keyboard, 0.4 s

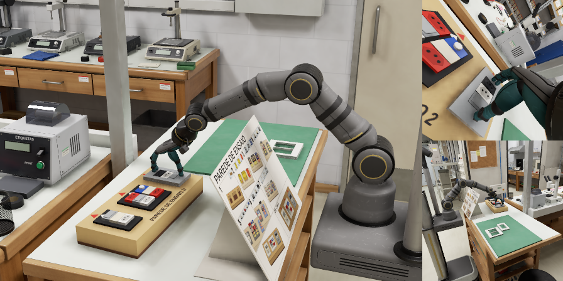R -132 710 1508, 5 99 11, -91 0 41, 75, tips 13 -5 104, 18 84 105, 3 83 105. Base. Camera 793, 0 38 93, 100 0 0

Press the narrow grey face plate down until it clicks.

> a1 s2 x1 index 0 -1 1
